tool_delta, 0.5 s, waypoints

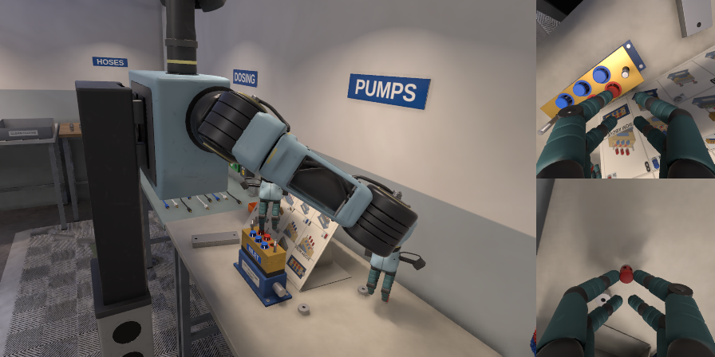R 328 552 734, 0 100 0, -51 0 -86, 15, tips 18 -14 131, 19 17 131, -19 11 130, -19 -12 130. L 27 441 886, -1 100 -1, 10 1 99, 27, tips 18 19 131, 19 -24 135, -19 -19 131, -19 19 131. Base. Camera 1410, 2 32 95, 100 -5 0

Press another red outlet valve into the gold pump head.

R500501500500500500486t500503499i500496499m500500500r500500500 L501481495499499500495t500500500i500504496m500500500r500500500 B500500500
